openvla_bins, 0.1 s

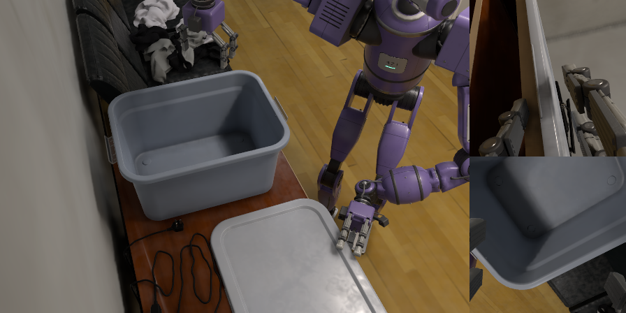R -82 -293 1285, 0 66 75, -90 -33 30, 128. L 346 290 1353, -41 68 -61, 0 -67 -75, 45. Camera 1213, -1 -66 -75

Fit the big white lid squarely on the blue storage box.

128 128 128 128 128 128 255 128 128 128 128 128 128 10
